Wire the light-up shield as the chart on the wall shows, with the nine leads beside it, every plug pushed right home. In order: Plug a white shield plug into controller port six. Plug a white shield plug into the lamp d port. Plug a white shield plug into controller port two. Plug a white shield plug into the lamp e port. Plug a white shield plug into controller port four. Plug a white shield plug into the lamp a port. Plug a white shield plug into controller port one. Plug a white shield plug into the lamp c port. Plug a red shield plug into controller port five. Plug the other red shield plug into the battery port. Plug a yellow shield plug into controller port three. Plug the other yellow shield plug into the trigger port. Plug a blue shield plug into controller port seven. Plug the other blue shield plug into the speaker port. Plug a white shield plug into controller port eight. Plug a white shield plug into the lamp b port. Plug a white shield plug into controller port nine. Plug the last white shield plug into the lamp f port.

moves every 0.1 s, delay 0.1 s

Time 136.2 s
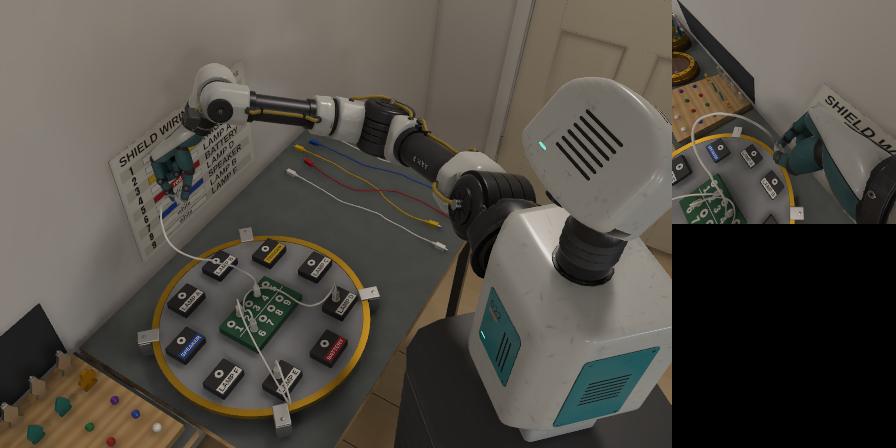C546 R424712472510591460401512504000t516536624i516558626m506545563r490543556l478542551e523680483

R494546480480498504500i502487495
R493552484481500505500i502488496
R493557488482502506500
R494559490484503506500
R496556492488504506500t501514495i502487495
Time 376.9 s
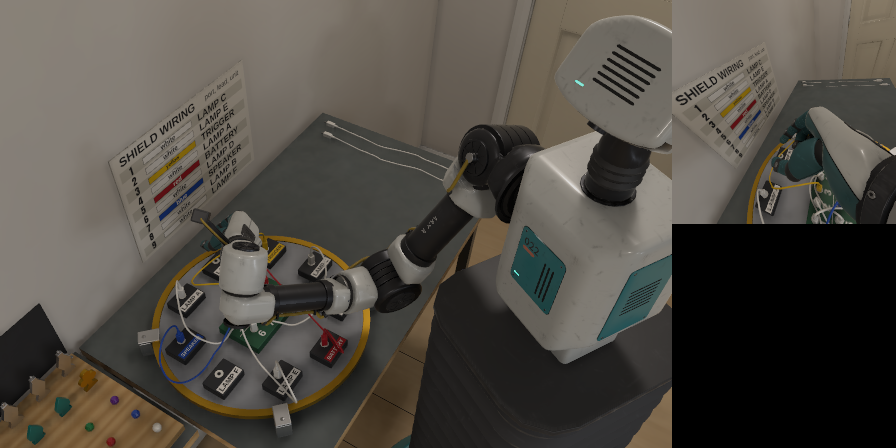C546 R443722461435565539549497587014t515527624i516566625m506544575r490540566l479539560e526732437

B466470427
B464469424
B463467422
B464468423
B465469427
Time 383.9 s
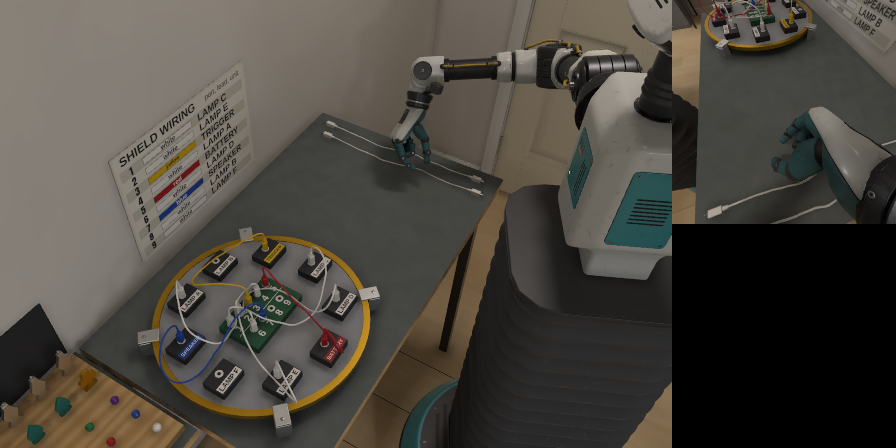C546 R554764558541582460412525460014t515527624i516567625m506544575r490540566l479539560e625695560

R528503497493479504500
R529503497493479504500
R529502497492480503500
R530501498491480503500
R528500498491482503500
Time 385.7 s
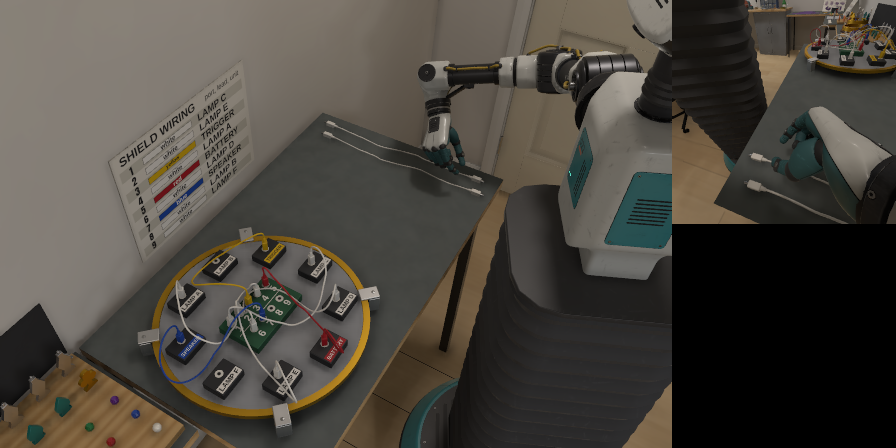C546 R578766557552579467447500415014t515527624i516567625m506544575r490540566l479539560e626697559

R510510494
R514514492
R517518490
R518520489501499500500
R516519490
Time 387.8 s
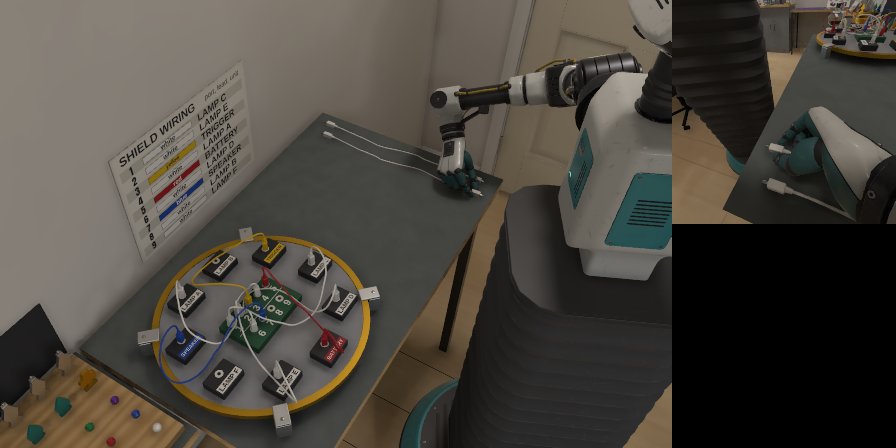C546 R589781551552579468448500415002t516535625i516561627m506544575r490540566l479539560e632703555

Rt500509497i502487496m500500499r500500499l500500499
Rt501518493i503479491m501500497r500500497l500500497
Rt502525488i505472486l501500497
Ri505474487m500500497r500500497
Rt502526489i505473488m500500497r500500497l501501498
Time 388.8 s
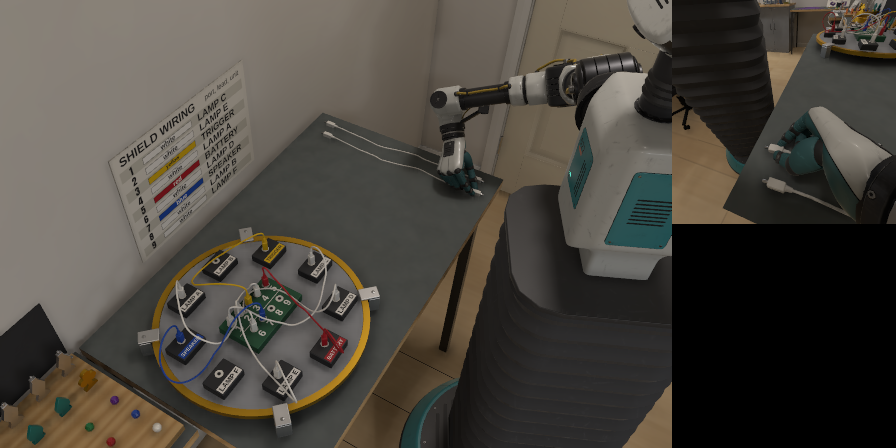C546 R589781552552579468447500415000t516537624i516557626m506544567r490540559l479540554e632703555

R500497499
R499492500500500500500m500500497l500501498
R497487500t502522491i504476489r500501499
R494481499500499502500t501515495i502483494m500501498
R489478495499498504500t501512496i502486495m500501498r499501499l500501499
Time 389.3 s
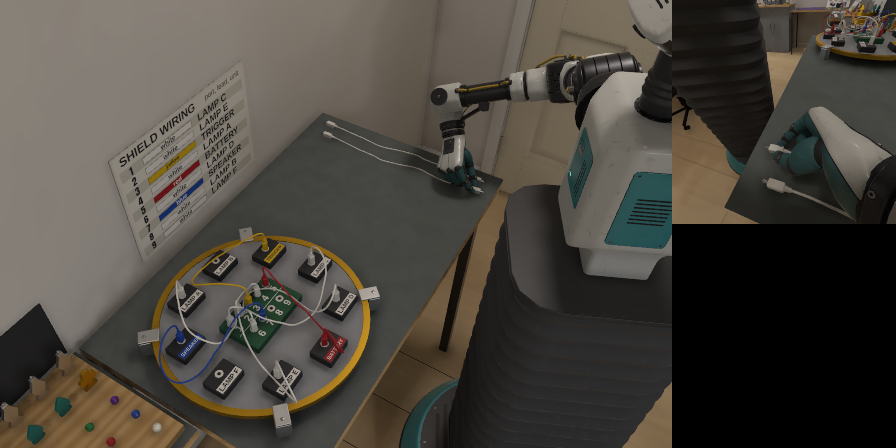C546 R588778552552579468447500415000t516537624i516558626m506544564r490541557l478541551e632701556

R483477490498496507500r499501499
R477480484497494509500
R473482480496491512500r500501499
R470484476495490514500
R469485474495490516500
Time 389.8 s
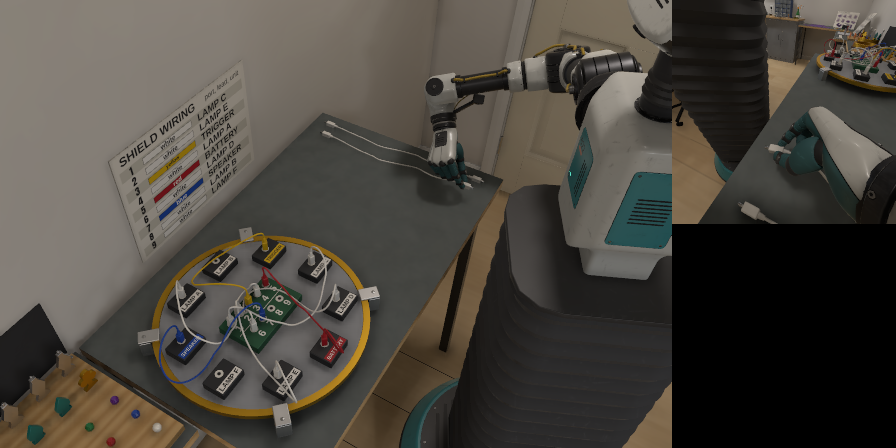C546 R579770546544584469456490411000t515536624i516558626m507545562r490542556l478542551e631696559

R469485473496490516500r500501500
R472486475496491515500t501514495i502485494
R476487479497492513500t501513496i502486495
R482490484497494510500t502514496i503485495
R488493489498496506500t501513496i502486496
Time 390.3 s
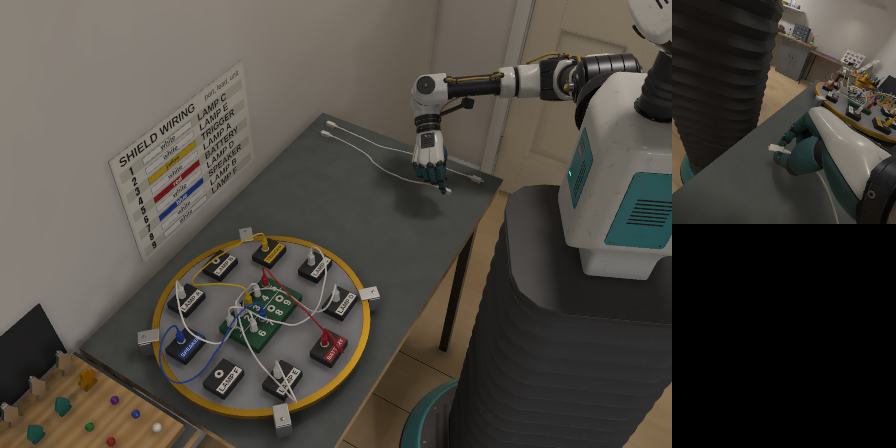C546 R565764536528591469474476406000t515536624i516558626m507545562r490543556l478542551e627701557

R494495493499498503500
R497497496499500502500i502486495
hold
hold
hold
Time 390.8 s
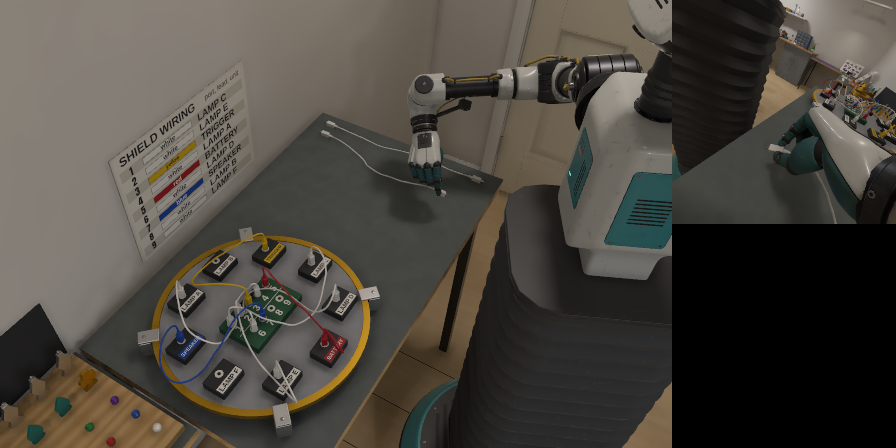C546 R562763533524592468478473406000t516536625i516558626m507545562r490543556l478542551e626702556

B501502505
B504508519
B508517537
B511523551
R497498496501499499500 B512526555
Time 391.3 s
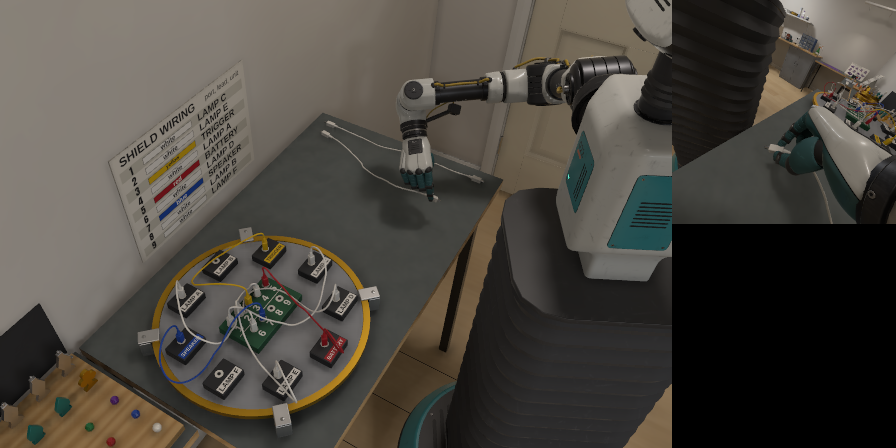C546 R554763526526592469484473405000t516536625i516558626m507545562r490543556l478542551e619702554

B511522549
B507515532
hold
hold
hold
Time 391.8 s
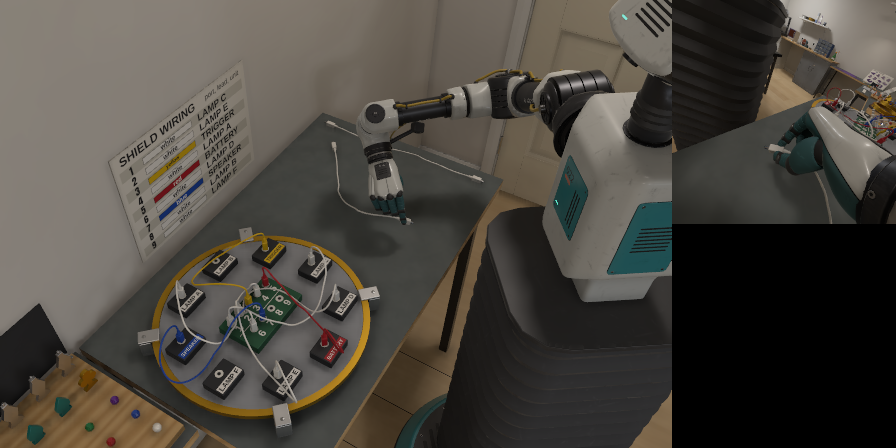C546 R539763510531592474496474404000t516536624i516558626m507545562r490543556l478542551e598702544

hold
hold
R498498495
hold
hold
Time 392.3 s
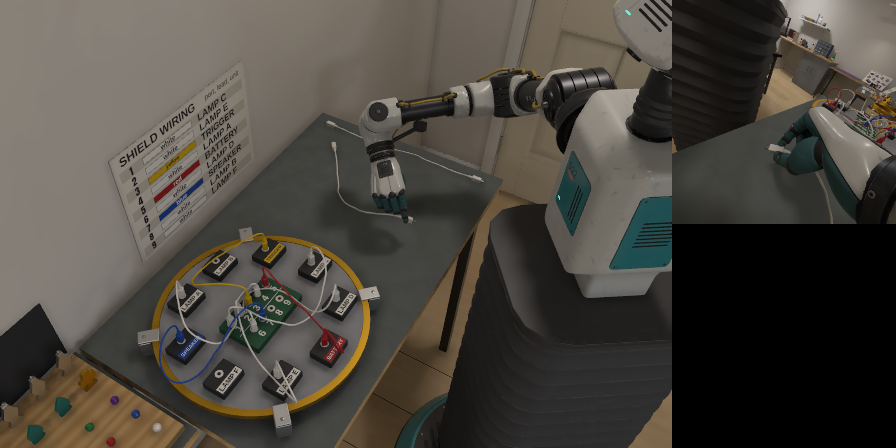C546 R540763510530592474496474404000t516536625i516558626m507545562r490543556l478542551e598703544

hold
R497497497500499501500
R492494493499498503500t502513495
R484490486499497507500
R477486481498496510500
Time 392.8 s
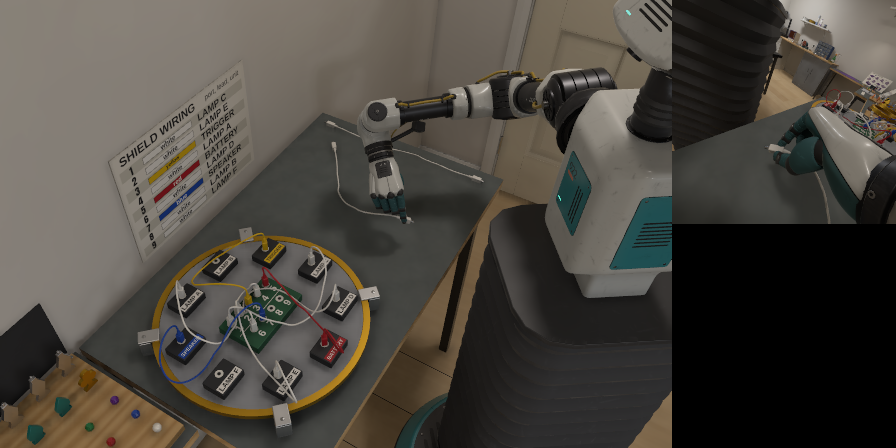C546 R538762509528592473498473404000t516536624i516558626m507545562r490543556l478542551e598703543

R469482474498494514500
R463478469497493517500
R460477467497492520500
R460476467496492521500
R461476467496492521500
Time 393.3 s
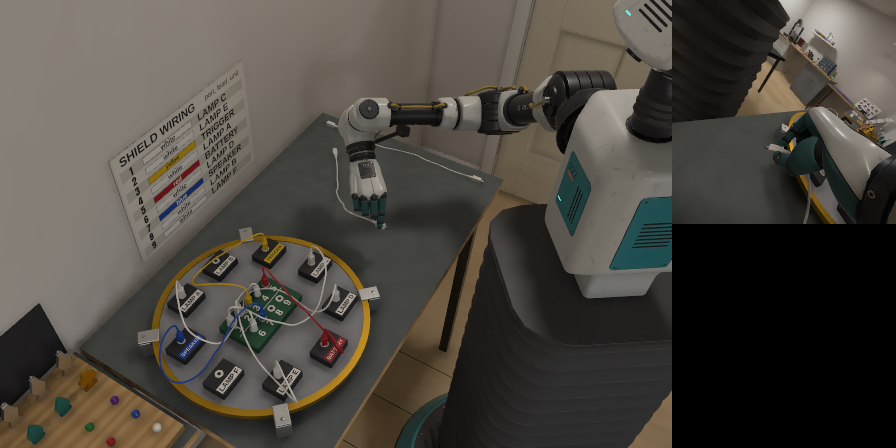C546 R522754497507596471515470406000t516536624i516558626m507545562r490543556l478542551e591710537

R462477467496493521500
R463476466496493521500
R463476466496493521500
R464474466496493522500
R464474466496494522500
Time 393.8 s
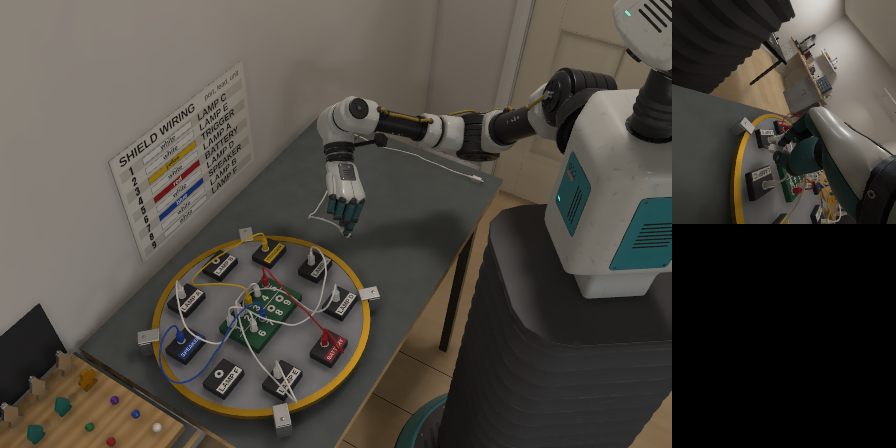C546 R503743482480591464536473411000t516536624i516558626m507545562r490543556l478542551e579718526

R464473466496494522500
R463474466496494521500
R463478465497494521500
R463482465497494521500
R463488464497494522500
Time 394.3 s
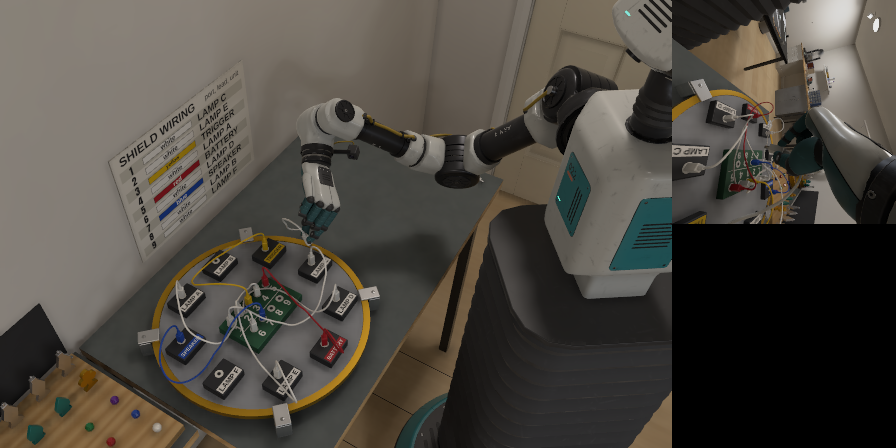C546 R484732466454577456552483416000t516536624i516558626m507545562r490543556l478542551e566722510

R465496465497495521500t501515496i502485495
R470508468498496518500t502517494i503483493
R477520473499496514500t502520493i503480492
R485532481500497509500t502522491i504477490
R492541487500498506500t503524490i505476489
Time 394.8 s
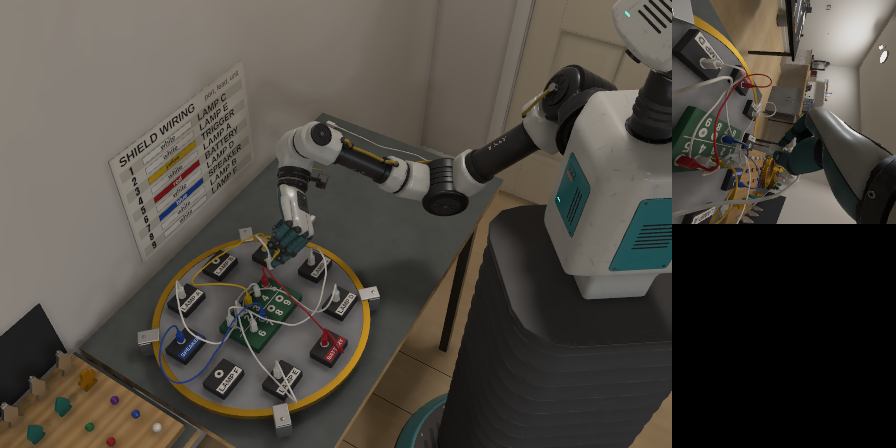C546 R469734451439560449562497422000t516536624i516557626m507545562r490543556l478542551e557724492

R497546494t503526489i505473488
R501545497
R502536499
R502528499
R501517499t502519493i503480492
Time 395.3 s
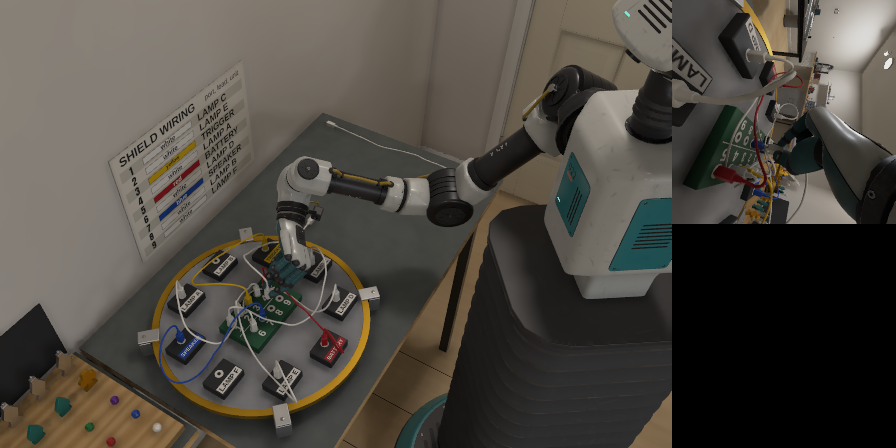C546 R467754449437558448563499422000t516537624i516557626m507545562r490543556l478542551e559726487

R502510499t501513496i502487495
hold
hold
hold
hold
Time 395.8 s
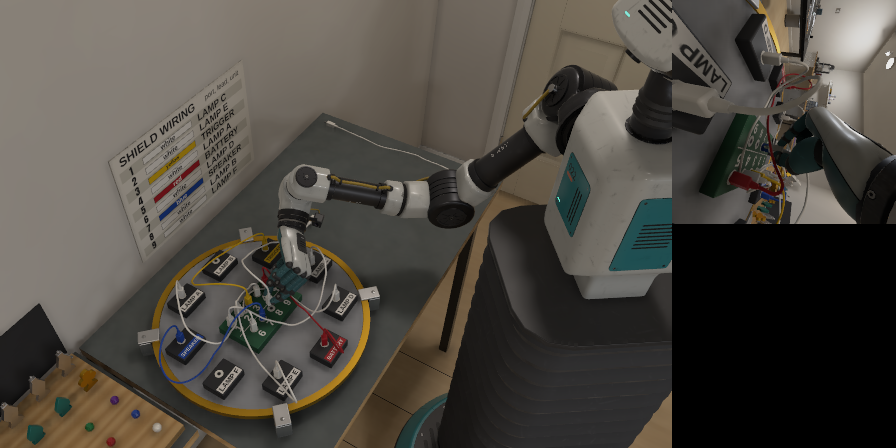C546 R467758449437558448563499422000t516536625i517558626m507545562r490543556l478542551e559727486

hold
hold
hold
hold
hold
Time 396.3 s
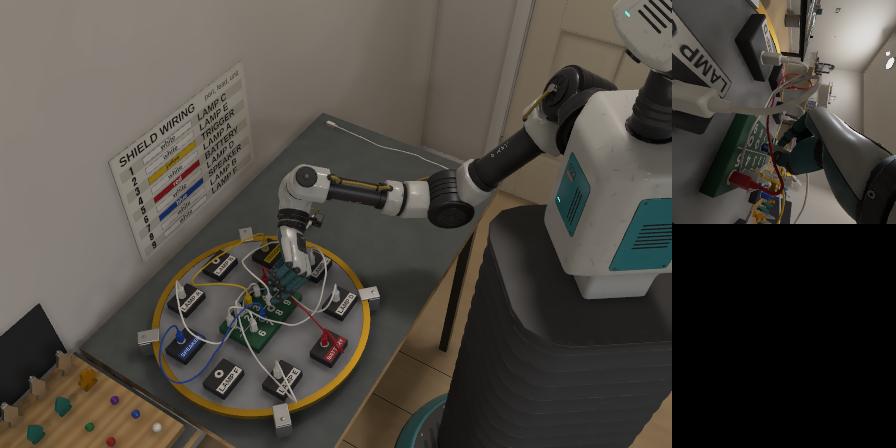C546 R467758449437558448563499422000t516536625i517558626m507545562r490543556l478542551e559727486

hold
hold
hold
hold
hold
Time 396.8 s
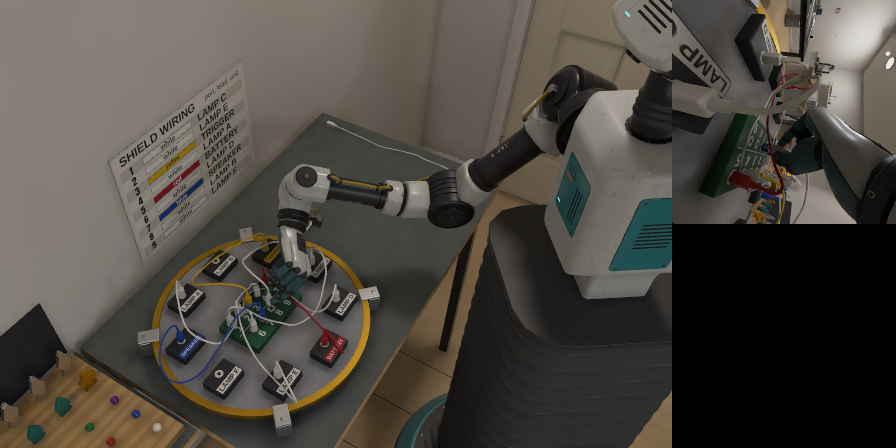C546 R467758449437558448563499422000t516536625i517558626m507545562r490543556l478542551e559727486

hold
hold
hold
hold
hold
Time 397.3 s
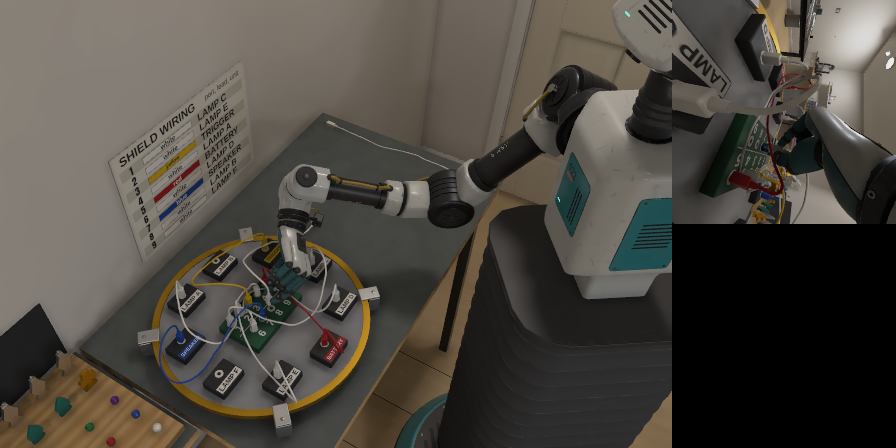C546 R467758449437558448563499422000t516536625i517558626m507545562r490543556l478542551e559727486

hold
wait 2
R501500500
R501502501501500499500
R502504501
R502505501501500499500
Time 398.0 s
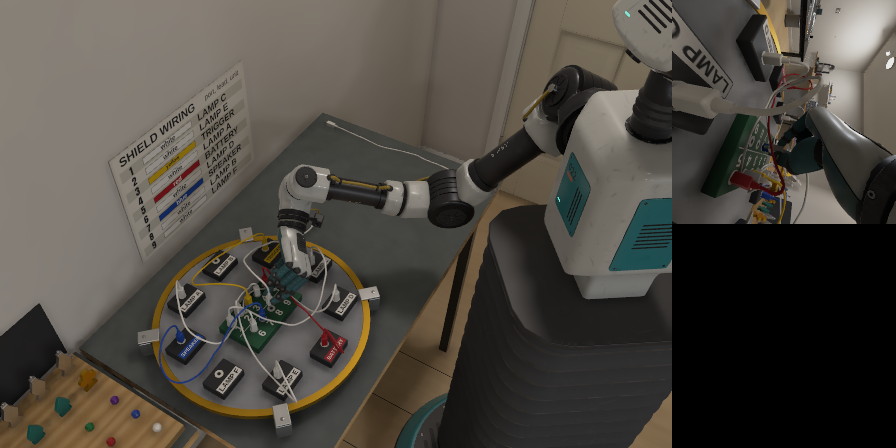C546 R467759449437559449563499422000t516536625i517558626m507545562r490543556l478542551e559727486

R502507500
R501507500t500512496i502485495
R500506500
R500505500t501514495i502484494
R500505501t501516494i502481492
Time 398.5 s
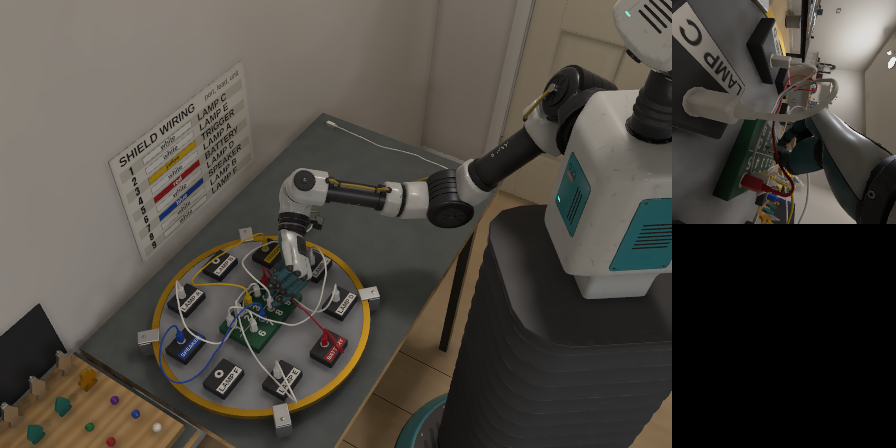C546 R468762450438559449563499422000t515537624i517558626m507545562r490543556l478542551e559726486

Rt502518493i503478491
Rt503521492i505476490
Rt503523491i504474489
Rt504525489i502471486
R499501500
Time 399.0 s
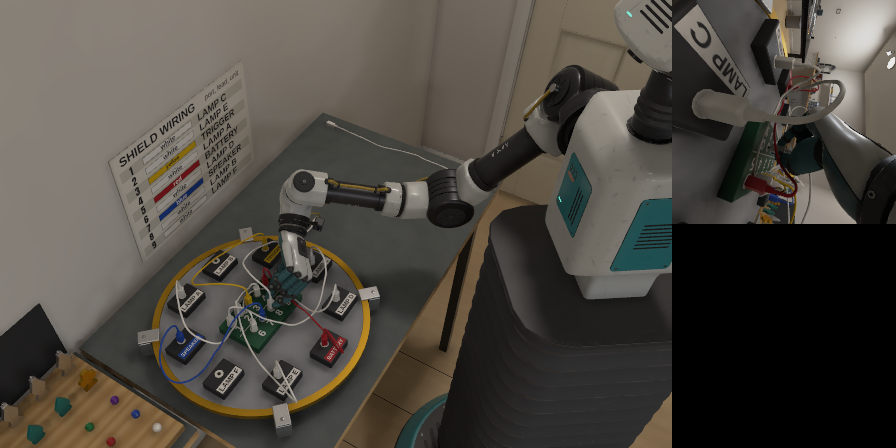C546 R468763450438559449563499422000t513537624i516558626m507545562r490543556l478542551e558726486

hold
hold
R499502501
R499504501
R498505502
R497506502
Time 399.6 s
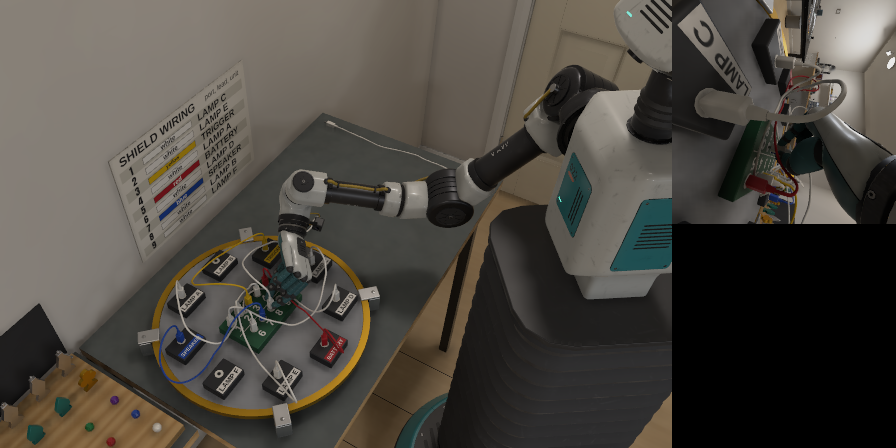C546 R468763450438559448563498422000t513538624i516558626m507545562r490543556l478542551e558726486

R497507501
R497508500
R499508499
R500508500
R501508501
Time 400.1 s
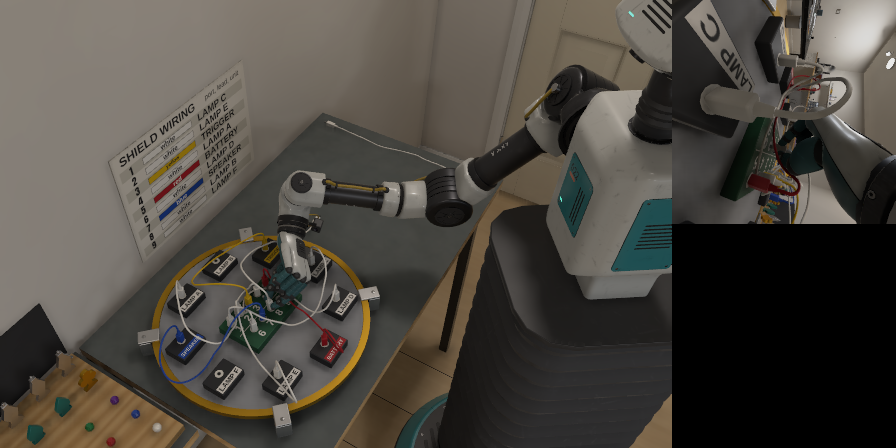C546 R467764450438559448563498422000t512538623i516559626m507545562r490543556l478542551e557725486

R502508502
R501508503
R500507504
R497505503
R497505503
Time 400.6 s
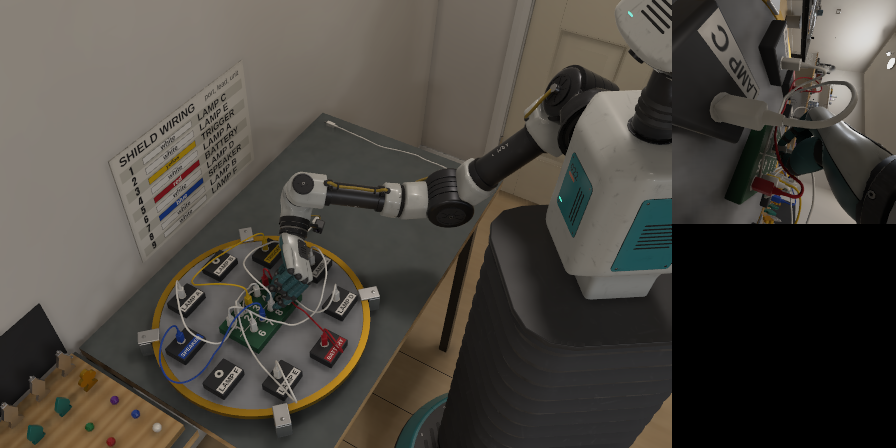C546 R468765450438559448563498422000t511539623i516559626m507545562r490543556l478542551e558726486

R496505502
R496505501
R497506500
R497506499
R498506499
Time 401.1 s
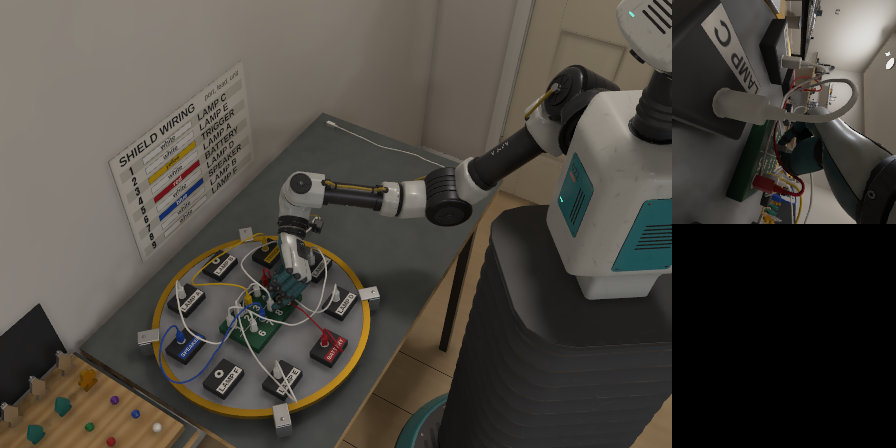C546 R467765450438559448563498423000t512539623i516560627m507545562r490543556l478542551e557725486

R499506500
hold
hold
R500502500t506523491i505471487m500500501
R501499500t505515494i503478491m500500502r500499502l500499501
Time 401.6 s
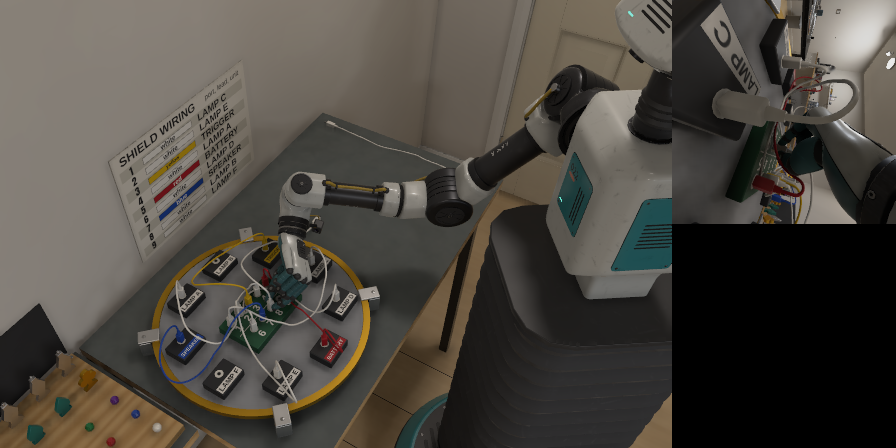C546 R467765450438559448563498422000t512539623i516559626m507545562r490543556l478542551e557726486

Rt504501499i501493497m500499504r500498506l501498505
R500499499t503492501i500505499m500499510r500497507l501499506
R500499500t503491501i500506499m500499506r500498507l501498507
R500498500t502490501i499506499
Rt501495500m500500502
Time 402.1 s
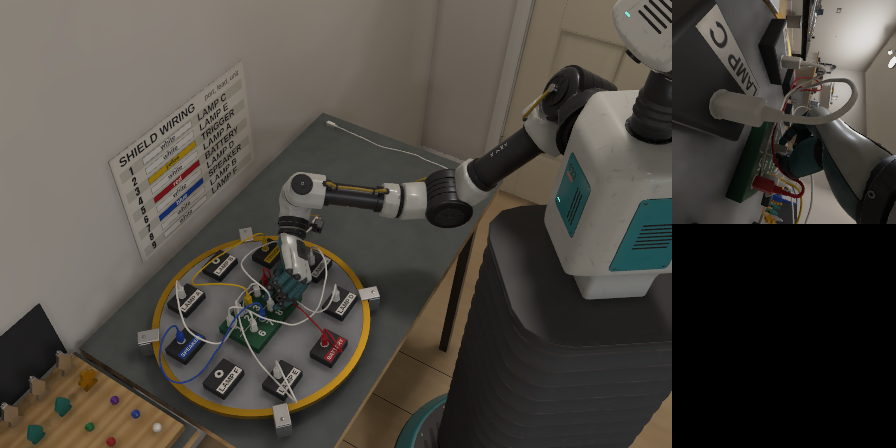C546 R467765450438560449563499422008t515531624i516563625m507544571r490540564l479540558e558726486

R501497499i500501500r500500502l500500501
R502496499
R504495501m499500502
R506492504
R508488506
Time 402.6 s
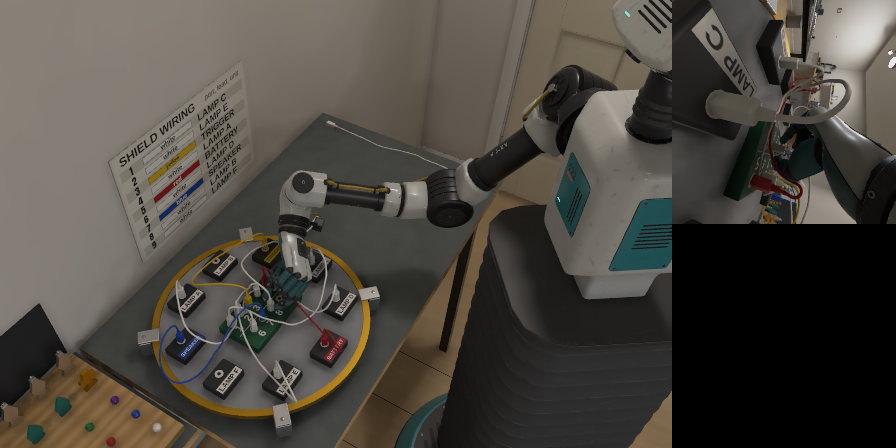C546 R468764451438560449563499422011t515528624i515566625m506543573r490540566l479539559e559726486

R509480507m500500501
R510472507
R509463506
R508457504t499500500
R505449502
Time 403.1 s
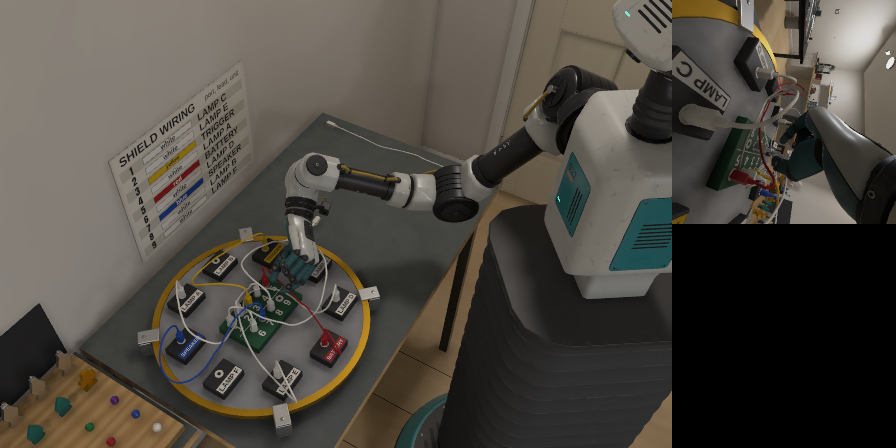C546 R472753454438560449563499422012t515528624i516566625m506543574r490540566l479539559e563728491

R504444501t500501500
R502442500500501500500
R502445500500502499500
R501454501501505498500
R501462504502508497500
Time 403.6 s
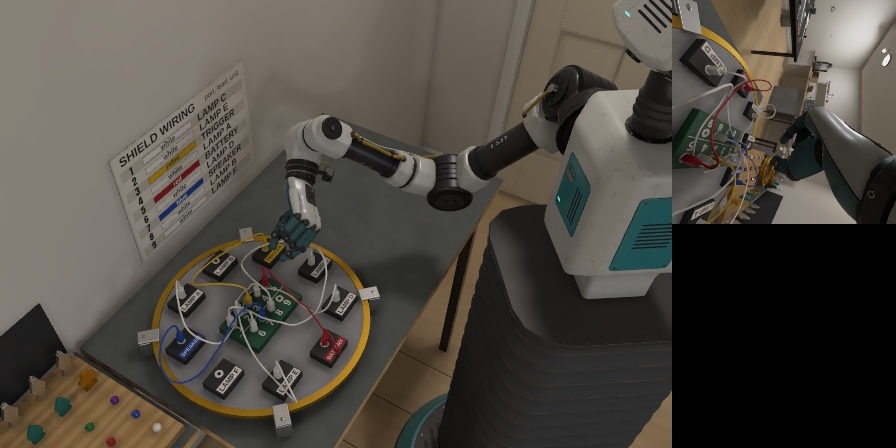C546 R473728455437560451561499421011t515529624i516566625m506543574r490540566l479539559e560725496

R500474506502512496500
R499482509501516495500
R499490510501519494500t500505499i500495499m500500499r500500499l500500499
R500493512501521494500t500501500i500499500m500501500r500501500l501500500
R500495512500522495500t500499500i500501500
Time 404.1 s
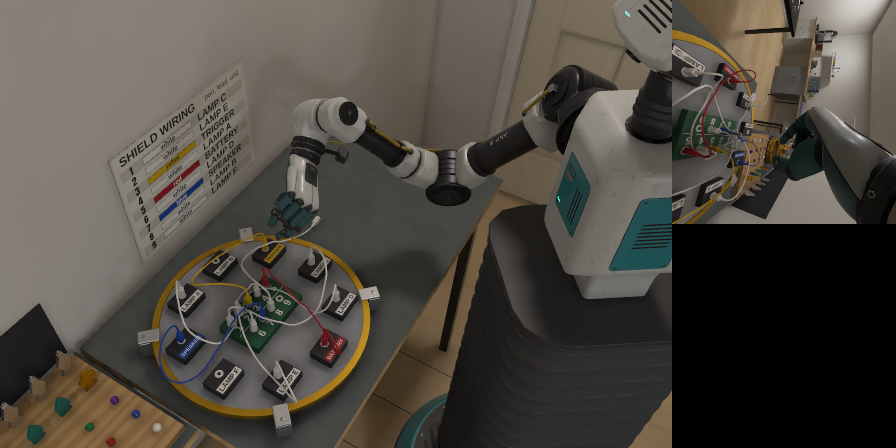C546 R472719460433567467541497409008t515531624i516563625m506543574r490540566l479539559e560724499

R501495512499522495500t500496501m500500501r500500501l500500501
R501496512499522495500
R501496513499522495500
R501498514498522496500i499500500
R501499514498522496500
